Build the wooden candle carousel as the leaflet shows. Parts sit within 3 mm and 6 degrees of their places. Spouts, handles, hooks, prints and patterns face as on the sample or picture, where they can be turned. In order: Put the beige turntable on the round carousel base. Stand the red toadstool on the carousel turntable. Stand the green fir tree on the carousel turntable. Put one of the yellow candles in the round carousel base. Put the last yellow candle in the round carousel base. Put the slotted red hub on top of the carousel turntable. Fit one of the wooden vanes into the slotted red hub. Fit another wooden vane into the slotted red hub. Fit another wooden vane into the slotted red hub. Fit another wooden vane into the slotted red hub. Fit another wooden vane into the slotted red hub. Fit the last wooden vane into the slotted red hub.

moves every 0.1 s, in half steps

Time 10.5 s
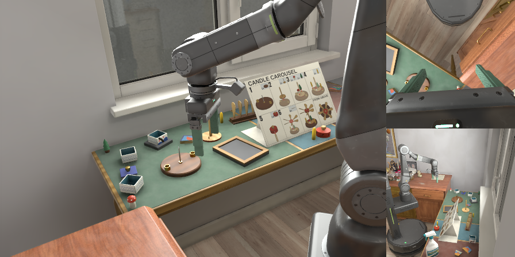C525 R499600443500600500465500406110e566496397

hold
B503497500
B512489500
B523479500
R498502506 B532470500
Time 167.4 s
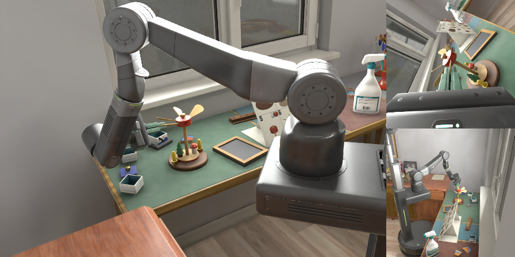C525 R465614506575518563530576443002e462525450

R503500500502498501500
hold
hold
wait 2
R500498500500498500511
hold
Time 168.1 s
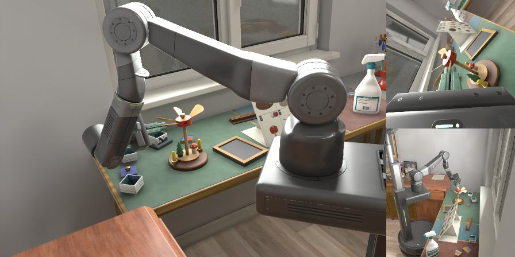C525 R465615506574518564530577444002e462525450

hold
R503500500
hold
hold
hold
hold
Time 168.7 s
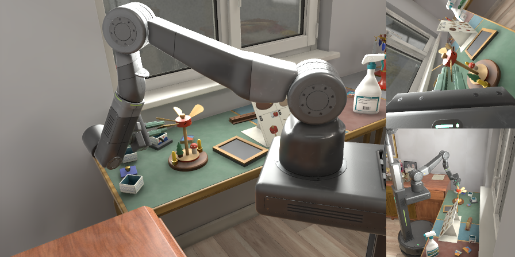C525 R465615506574518565531577444013e462525449

R497490488
R491484475500502503540
R490478464498504506540
R490476464493506509540
R499482479488508519540
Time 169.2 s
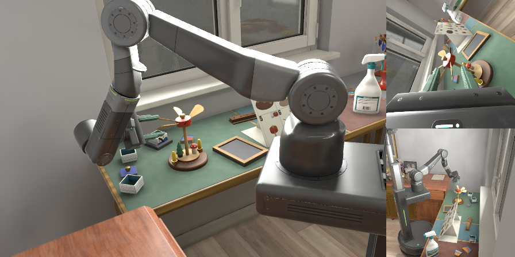C525 R462610499575525562524576440057e463520445

R507494498483512525540
R511498509481516528526
R510498510482516529500
R509496507482514529500
R508496506482514529500
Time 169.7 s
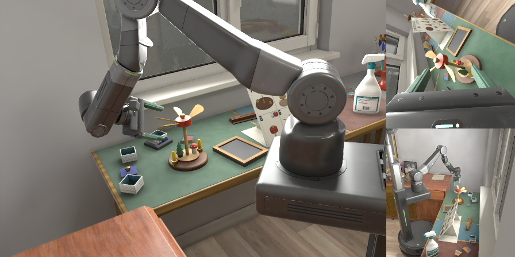C525 R464610501572554545496568426091e471507449

R508496506484514528500
R508496506484514528500
R505496506484514531500
R507496508488516531500
R507496508488516531500
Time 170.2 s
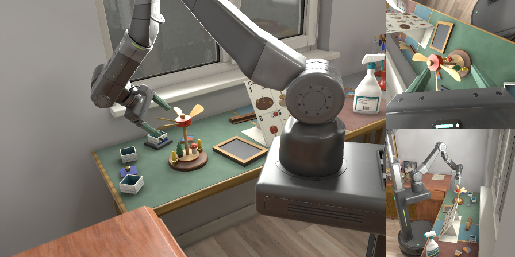C525 R466609503558577527468552421091e481495454

R505494506490514533500
R504494508493514532500
R504494508493514532500
R504494508493516532500
R504492508495516532500
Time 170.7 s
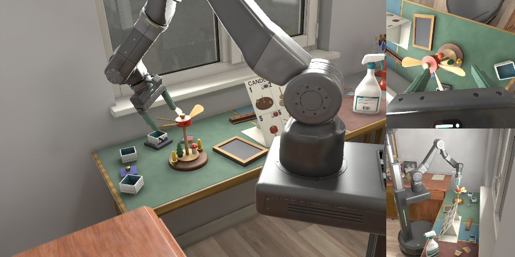C525 R466608505534593514444532424091e493485458

R502492507495514532500
R501492508495514532500
R502492507495514529500
R502496507495512526500
R504510505497508518500
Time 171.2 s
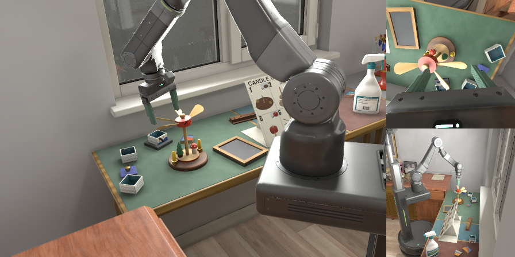C525 R466607507509599507429511431091e503478461

R503522502498504509500
R502520501
R503510500
hold
hold
hold
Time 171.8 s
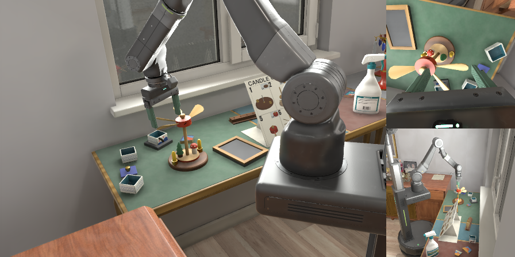C525 R467610508508600506428510431091e503480462

R502512501500500503500
R503526502499502504500
R504530501
R503524500
R501516498
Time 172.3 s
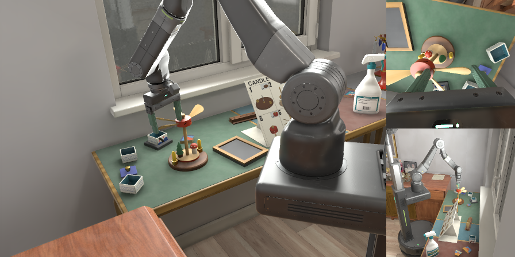C525 R467616508506600506427508432091e500483465

R501508498
hold
R503508500499500502493
hold
hold
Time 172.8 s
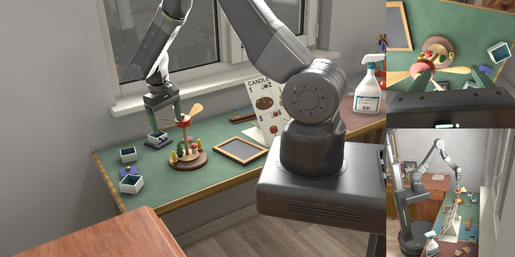C525 R467616508507600507427509432085e499483465

R501506498
R501506498497498500492
R504506501500496500500
R507508501501496498493
R509508502501494498500
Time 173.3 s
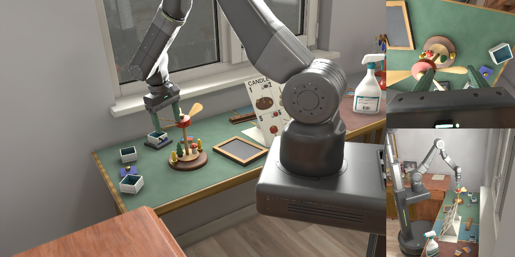C525 R468617509508599508429511431073e499483465

R509508502501494498500
R509506502501494498500
R507506501501496498500
hold
hold
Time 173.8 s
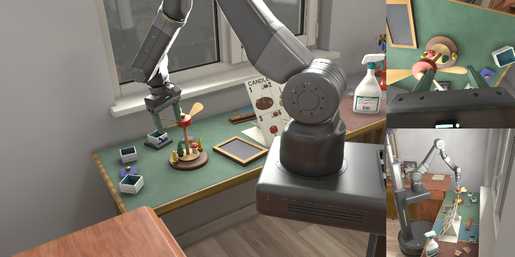C525 R469617509510599510432514429073e499483464

hold
R500498497499500502506
R498490496
R496476495
R498462493499500502460
R506446502499500502460
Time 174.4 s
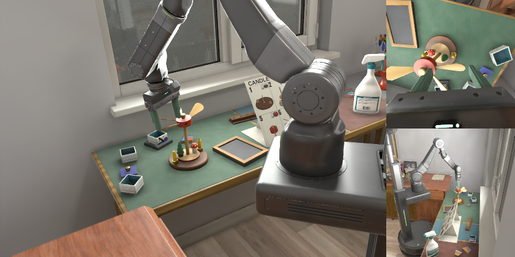C525 R468612508509599510431513429079e501481462

R516434515500502500460
R535434537499506502460
R554442554499510502466
R566454569497510500500
R569468571497510500500
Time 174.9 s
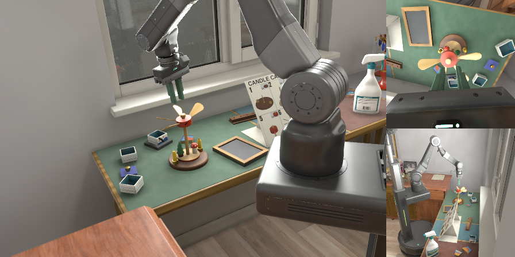C525 R479597520509599508427512432016e515473464

R570488572497510500500
R572504574499510502500
R571518575499510502500
R570526572499510502500
R569528571499508502500
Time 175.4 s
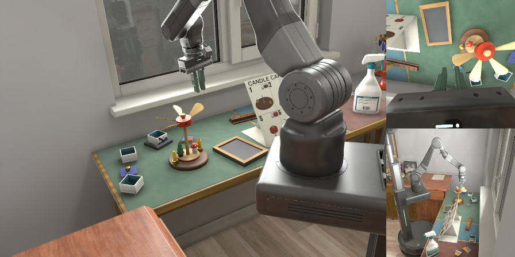C525 R498599541508600504421509440016e522476477

R569528571499508502500
R569528571499510502500
R569528571499510502500
R570528572499508502500
R569528571499508502500
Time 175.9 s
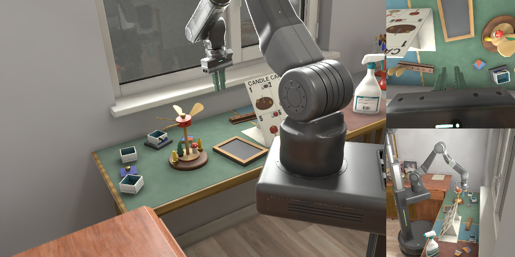C525 R517607561506600501416506446016e528485494

R569528571499510502500
R569528571499510502500
R569528571499510502500
R569526571500510503500
R569526571500508503500
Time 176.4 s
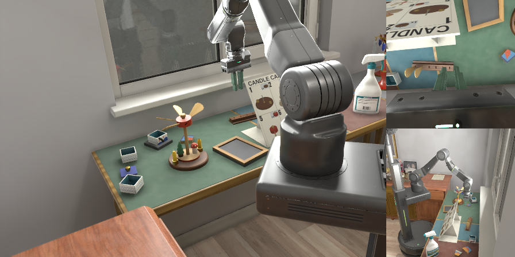C525 R536615581504600499411503454016e537497510

R568528573499508502500
R568528573499510502500
R569528571499510502500
R564528565500508503500
R554528554500508503500
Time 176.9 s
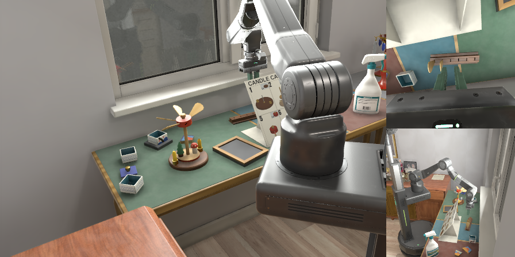C525 R554623601501600497408500462016e547515524

R534528534
R516528515500502500500
R505518504
R503508500
R501502498
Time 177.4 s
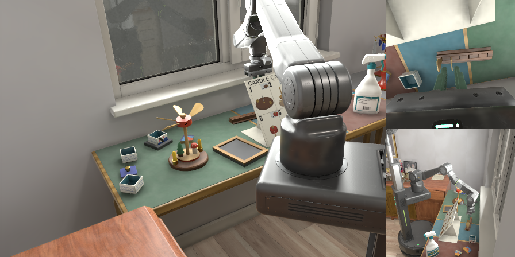C525 R559629606501600496407499464016e550524529

hold
hold
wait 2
R500498497
R498498496
hold
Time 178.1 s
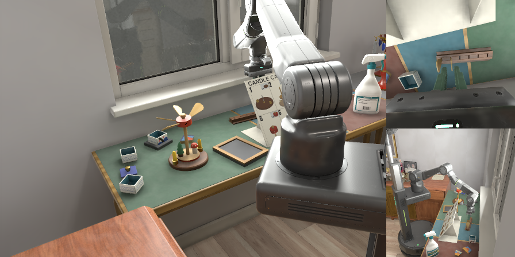C525 R559630606501600496407499464016e550524529

hold
hold
R500508497
R500522497
R500536497
R501542496501500498500
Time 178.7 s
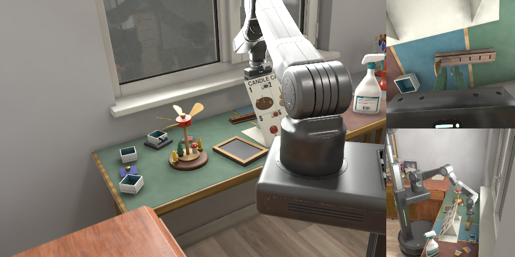C525 R559636606501600496407499464016e550526530

R501536496
R500524497
R501512498
R501504498
hold
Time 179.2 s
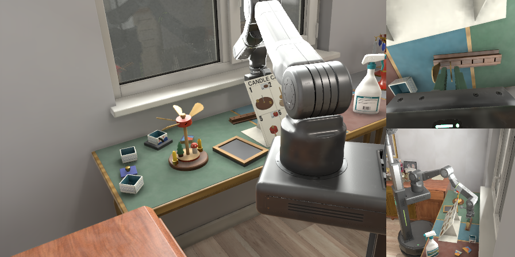C525 R559641606501600497407500464016e550530531

R501500498500500500484
hold
hold
hold
hold
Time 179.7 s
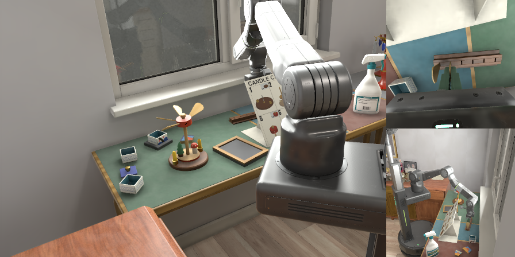C525 R559641606501600497407500464002e550530531

hold
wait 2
R500482497
R500466497
R495448494501496498500
R489442484501492496500
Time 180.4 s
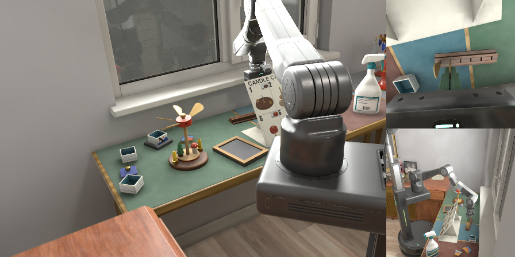C525 R558635606502600497407501463002e549526529

R476452469501484488500
R463468453501476483500
R453476446500470480500
R453476446502468478500
R453476446502470478500
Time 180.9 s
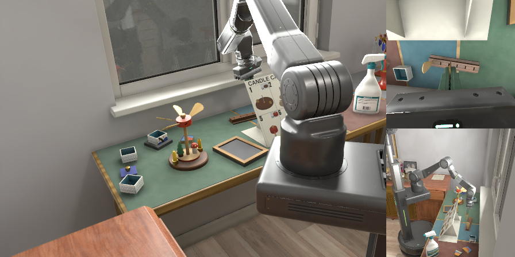C525 R548625594518598501419515443002e539511520

R453476446502470481500
R456476446502470481500
R456476446502470478500
R453476446502470478500
R453476446503470480500
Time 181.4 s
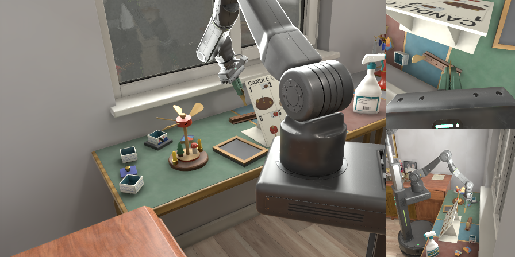C525 R535619580535593510443530423002e526500509

R459474445505470481500
R462474445505470481500
R464476442506470482500
R467476439509470482500
R471474437511470483500
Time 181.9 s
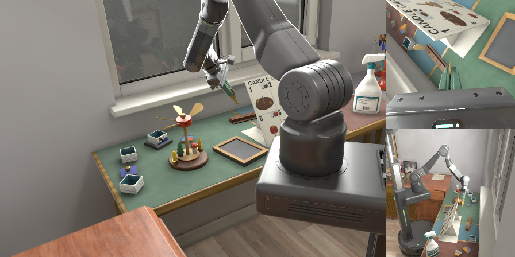C525 R525613565546584527474543413002e518491496

R473474436511470486500
R477474434513470487500
R480474434514468485500
R483474434515468487500
R483474434517470488500
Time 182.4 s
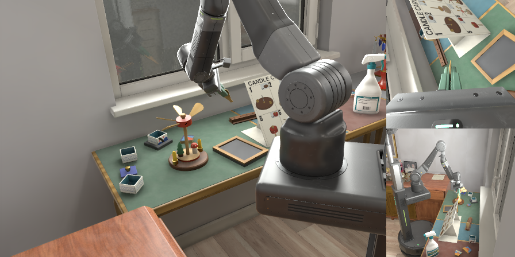C525 R518606547546573551506555417002e514483482

R483474431517470488500
R481474432515470487500
R481476432514470488500
R480478434516470489500
R477484434517470491500
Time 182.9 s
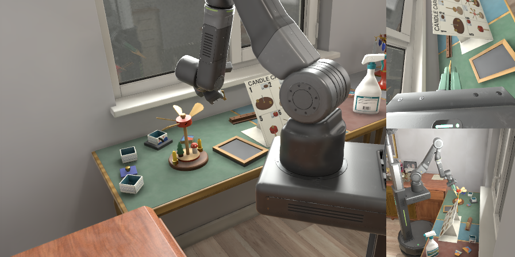C525 R513599529535558573535564432002e511478471

R476492436517470491500
R473498436517470491500
R471506437519470492500
R468512440519468495500
R467518441520468498500
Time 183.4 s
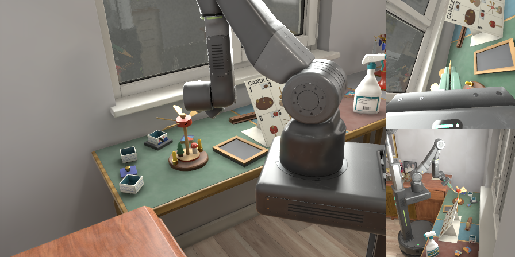C525 R506599513517543588555570455002e497485465

R466526443520470498500
R466532443521470499500
R463534443520470500500
R463534443520470500500
R465532450520470500500
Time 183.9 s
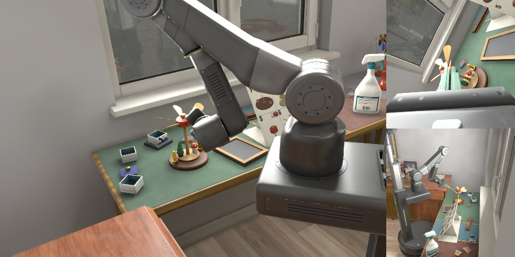C525 R494608496488524596565575490002e471511456

R468530463516474499500
R476522489510484500500
R482514514507492501500
R492508519
R499502512
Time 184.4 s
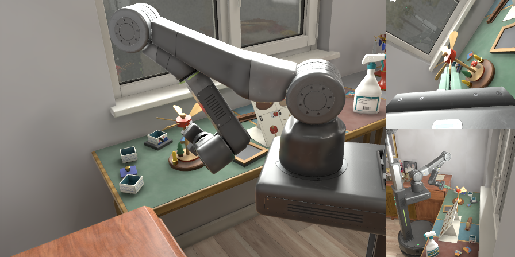C525 R488614494475514596565576506002e464527458

hold
R502498501
hold
hold
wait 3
R503500500
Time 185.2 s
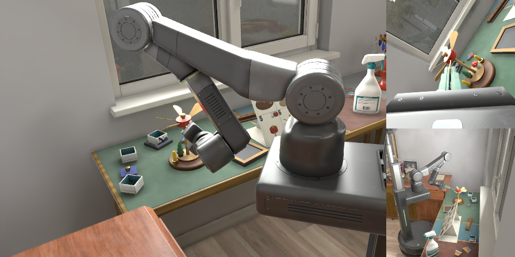C525 R488614494475515596565575506002e464526459

R504500501
hold
hold
hold
R498500509
R492502519
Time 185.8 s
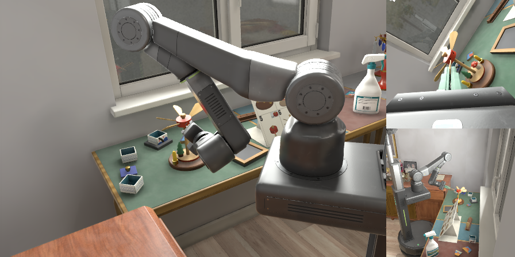C525 R488614495475515596565575506002e465527461

R493502522
R497502518
R499500512
R497500508
R498500506
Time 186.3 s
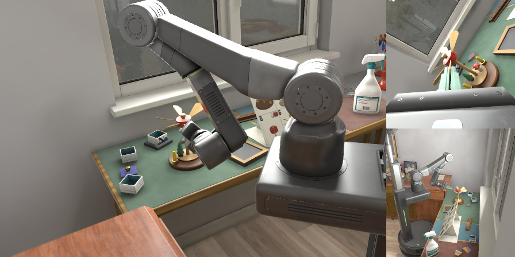C525 R486615500475515596565575506002e468526468

R501500506
R501500506
R499500504
hold
hold
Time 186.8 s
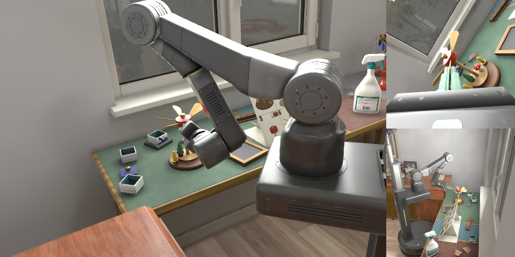C525 R486615501475514596565576506002e468526470

hold
R498498499497504500500
R494496498494510501500
R487498497496520502500
R482498497499526502500
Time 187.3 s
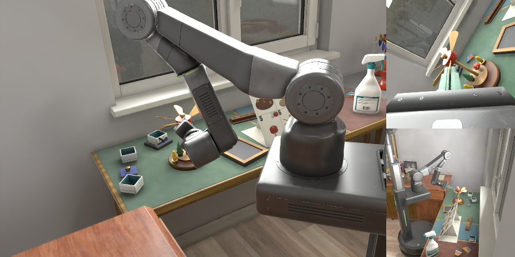C525 R483615501485516597565576497002e468521462

R478498496500532500500
R477498497500536500500
R476500499500538500500
R474500500500538500500
R475500503500538500500
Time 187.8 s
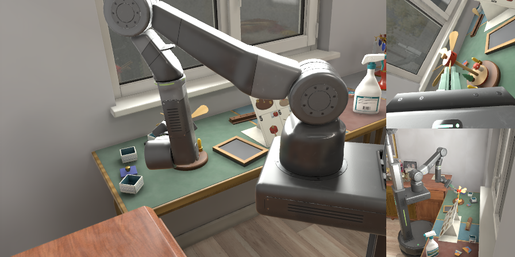C525 R476615501519516597560576476002e466515444

R476498504499536502500
R477498507499536502500
R478500508500536500500
R479500511500536500500
R479500514500536500500
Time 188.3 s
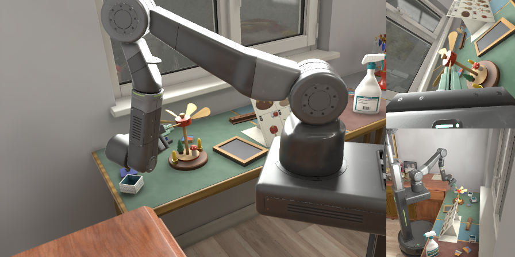C525 R470615502548516586550576458002e464518442

R481498515500536500500
R482498517500536500500
R484498518500534500500
R488500516500530500500
R490500513502522501500
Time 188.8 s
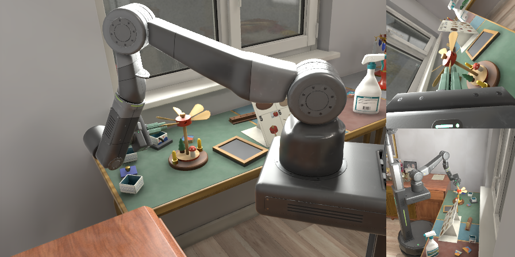C525 R465615507574517565533576443002e462525450

R494498508502514501500
R499498504500508500500
R500498503500504500500
hold
hold
hold
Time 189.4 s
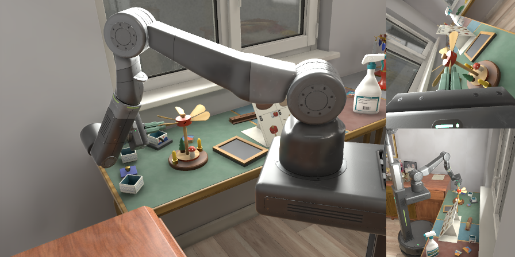C525 R464615508579516559528576441002e461528452

R503500500500500500511
hold
hold
hold
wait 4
R494490488
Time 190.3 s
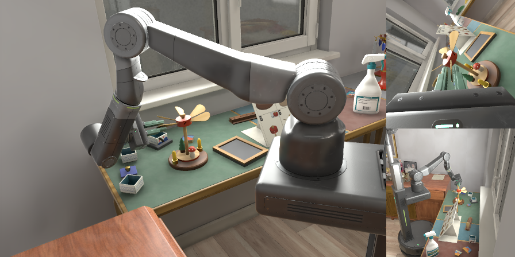C525 R464615508579516559528576441013e461528452

R490482474499500502540
R487478465498504506540
R488476463494506511540
R496482479490510520540
R505490496486514527540
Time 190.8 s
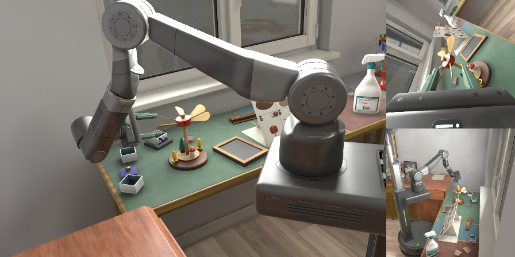C525 R461610501579526555519575437058e463521447

R511494506484516531533
R509494507484516531500
R508494506484514531500
R508494503484514531500
R508496503487516530500
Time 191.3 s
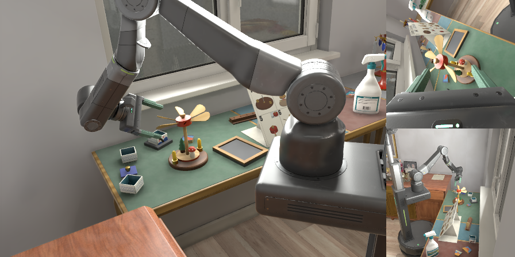C525 R463609502574555538489566426091e472507452

R508496506488516531500
R507496508488514531500
R507496508488514531500
R505496506490514533500
R507496508491514534500
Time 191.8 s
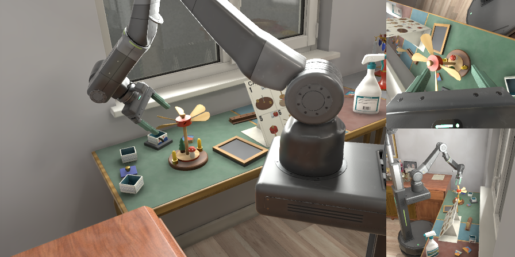C525 R464608504561576522463552423091e483495457

R507496508493516532500
R505496509494516534500
R504494508494514534500
R504494508495514532500
R504494508497516533500
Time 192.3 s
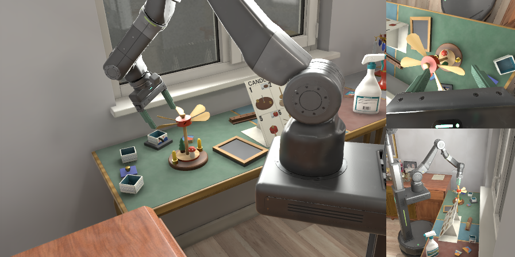C525 R465607507533594509437529428091e494485460

R504494508499514534500
R504494508498514532500
R504496508498512526500
R502510507499508517500
R504522505500504510500
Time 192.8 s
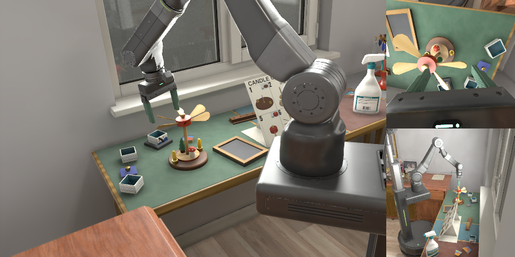C525 R466606509510599505424511435091e503479462

R503520500
R503508500
hold
R501500498
R501500498
hold
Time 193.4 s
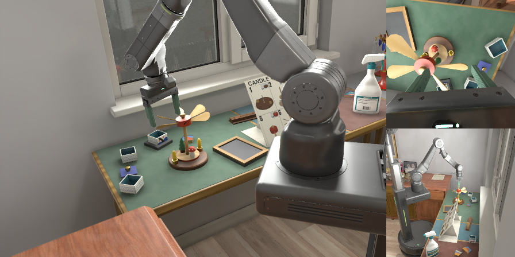C525 R466610509507600505424509436091e502481464

hold
R503512500500500503500
R503526502
R506530502
R504524501
R503514500
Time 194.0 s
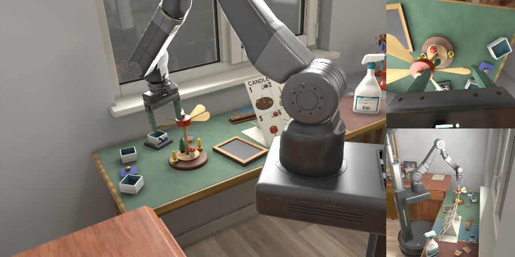C525 R467616510506600505423508436091e500483466

R501508498
R501508498499500502493
hold
hold
hold
